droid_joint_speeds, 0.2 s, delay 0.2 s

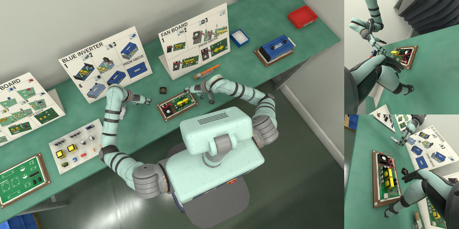R joints 28 45 -27 130 79 -94 37, 393 -133 86, 0 0 -100, 65 76 0, 81, tips 13 -10 103, 18 89 104, 3 90 105. L joints 43 36 -22 93 122 -114 -37, 468 143 83, 13 -9 -99, 39 92 -3, 48, tips 13 -10 104, 18 -70 105, 3 -70 105. Torso joints 257. Base. Camera 3 156 1177, 30 -12 -95, -40 -91 -1

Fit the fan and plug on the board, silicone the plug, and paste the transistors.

[0.00, 0.00, 0.00, 0.00, 0.00, 0.00, 0.00, 0.00, 0.000, 0.000, 0.000, 0.000, 0.000, 0.000, 0.000, 0.000, 0.000, 0.06, 0.24, 0.06, -0.57, 0.50, -0.51, -0.85, 0.40, 0.000, 0.000, 0.000, 0.000, 0.000, 0.000, 0.000, 0.000, 0.000, 0.000, 0.000, 0.000, 0.00]
